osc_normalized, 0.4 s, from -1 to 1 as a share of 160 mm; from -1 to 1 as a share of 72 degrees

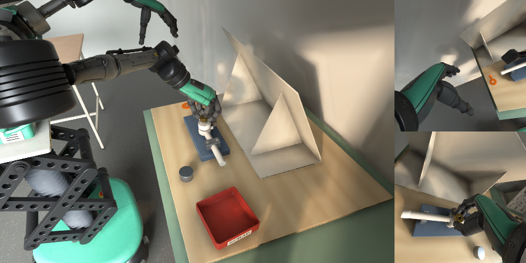R 519 -296 96, -1 0 -100, 85 -52 -1, 18, tips 17 32 123, 23 65 125, 6 66 125, -10 40 58, -21 40 53. L 496 -41 261, 0 0 -100, -100 0 0, 96, tips 15 12 123, 21 -106 124, 4 -106 125, -13 -107 122, -28 -104 102. Camera 268 -786 533, 31 67 -67, 89 -46 -5

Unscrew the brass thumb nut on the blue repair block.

[-0.010, -0.001, 0.001, 0.008, -0.001, 0.557, 0.93, -0.005, 0.011, -0.002, 0.000, -0.006, -0.001, 0.000, -0.009, 0.000, 0.000, 0.000, 0.000, -0.003, 0.005, -0.007, 0.000, 0.001, 0.000, 0.000, 0.000, 0.000, -1.00, 0.000, 0.000, 0.000, 0.000, 0.000, 0.000, 0.000, 0.000, 0.000, 0.000, 0.000, 0.000, 0.000, 0.000, 0.000]
